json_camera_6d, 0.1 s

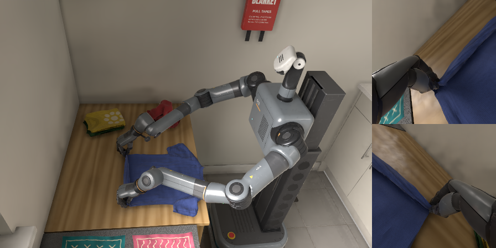R -320 155 1524, -12 76 63, -95 10 -30, 0, tips 16 41 124, 24 50 125, 6 52 127, -13 48 121. L -267 346 1308, -12 76 64, 99 12 5, 0, tips 15 -40 124, 24 -53 126, 6 -53 125, -13 -47 121. Base. Camera 1156, 8 -76 -65
{"right": {"position": [-0.320, 0.155, 1.524], "rotation": [0.291, 0.637, -0.714, -0.949, 0.101, -0.297], "gripper": 0.000, "thumb": [0.016, 0.041, 0.124], "index": [0.024, 0.050, 0.125], "middle": [0.006, 0.052, 0.127], "ring": [-0.013, 0.048, 0.121]}, "left": {"position": [-0.267, 0.346, 1.308], "rotation": [0.043, -0.640, 0.767, 0.991, 0.122, 0.046], "gripper": 0.000, "thumb": [0.015, -0.040, 0.124], "index": [0.024, -0.053, 0.126], "middle": [0.006, -0.053, 0.125], "ring": [-0.013, -0.047, 0.121]}, "base": [0.000, 0.000, 0.000]}

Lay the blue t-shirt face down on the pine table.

{"right": {"position": [-0.319, 0.156, 1.526], "rotation": [0.291, 0.638, -0.713, -0.949, 0.101, -0.298], "gripper": 0.000, "thumb": [0.022, 0.076, 0.106], "index": [0.022, 0.031, 0.115], "middle": [0.006, 0.037, 0.118], "ring": [-0.013, 0.048, 0.121]}, "left": {"position": [-0.266, 0.348, 1.308], "rotation": [0.044, -0.644, 0.764, 0.993, 0.113, 0.039], "gripper": 0.000, "thumb": [0.022, -0.076, 0.106], "index": [0.022, -0.031, 0.115], "middle": [0.006, -0.042, 0.119], "ring": [-0.012, -0.047, 0.121]}, "base": [0.000, 0.000, 0.000]}
